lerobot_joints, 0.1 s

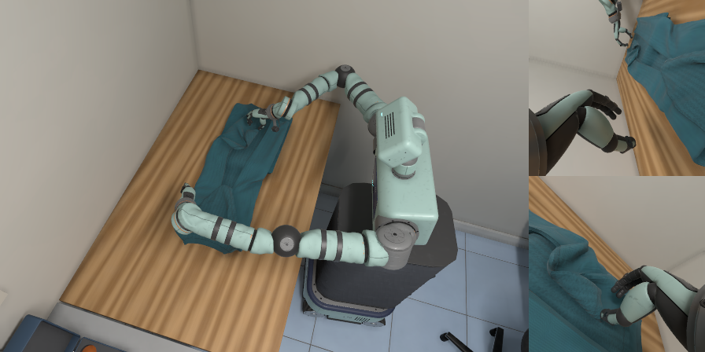R joints 62 79 -53 114 63 -83 101, 583 -330 893, 17 -6 -98, 94 -30 18, 32, tips 13 17 104, 18 62 105, 4 61 105. L joints 95 29 -36 21 127 -82 -74, 757 124 982, 46 -19 -86, 2 98 -21, 44, tips 13 -11 105, 18 -67 105, 3 -68 106. Torso joints 177. Base. Camera 449 698 2061, 4 -55 -83, -99 -15 5
{"right_j1.pos": 62.3, "right_j2.pos": 78.9, "right_j3.pos": -52.9, "right_j4.pos": 113.8, "right_j5.pos": 62.9, "right_j6.pos": -82.9, "right_j7.pos": 101.3, "right_grip.pos": 39, "right_thumb_x.pos": 12.8, "right_thumb_y.pos": 17.1, "right_thumb_z.pos": 104.2, "right_index_x.pos": 17.6, "right_index_y.pos": 61.6, "right_index_z.pos": 105.4, "right_middle_x.pos": 3.7, "right_middle_y.pos": 61.2, "right_middle_z.pos": 105.1, "left_j1.pos": 94.9, "left_j2.pos": 29.4, "left_j3.pos": -36.4, "left_j4.pos": 20.7, "left_j5.pos": 126.8, "left_j6.pos": -81.6, "left_j7.pos": -73.8, "left_grip.pos": 54, "left_thumb_x.pos": 12.8, "left_thumb_y.pos": -11.0, "left_thumb_z.pos": 104.5, "left_index_x.pos": 17.8, "left_index_y.pos": -67.2, "left_index_z.pos": 105.4, "left_middle_x.pos": 3.2, "left_middle_y.pos": -67.6, "left_middle_z.pos": 105.6, "t1.pos": 177.2, "forward.pos": 0.0, "left.pos": 0.0, "turn_left.pos": 0.0}

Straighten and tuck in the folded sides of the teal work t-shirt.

{"right_j1.pos": 59.6, "right_j2.pos": 78.9, "right_j3.pos": -53.1, "right_j4.pos": 116.7, "right_j5.pos": 57.1, "right_j6.pos": -81.9, "right_j7.pos": 104.3, "right_grip.pos": 34, "right_thumb_x.pos": 12.8, "right_thumb_y.pos": 21.1, "right_thumb_z.pos": 104.2, "right_index_x.pos": 17.6, "right_index_y.pos": 57.6, "right_index_z.pos": 105.4, "right_middle_x.pos": 3.7, "right_middle_y.pos": 60.2, "right_middle_z.pos": 105.1, "left_j1.pos": 94.9, "left_j2.pos": 29.4, "left_j3.pos": -36.4, "left_j4.pos": 20.7, "left_j5.pos": 126.8, "left_j6.pos": -81.6, "left_j7.pos": -73.8, "left_grip.pos": 54, "left_thumb_x.pos": 13.1, "left_thumb_y.pos": -10.6, "left_thumb_z.pos": 104.5, "left_index_x.pos": 17.8, "left_index_y.pos": -67.4, "left_index_z.pos": 105.4, "left_middle_x.pos": 3.3, "left_middle_y.pos": -67.6, "left_middle_z.pos": 105.5, "t1.pos": 177.2, "forward.pos": 0.1, "left.pos": 0.1, "turn_left.pos": 0.0}
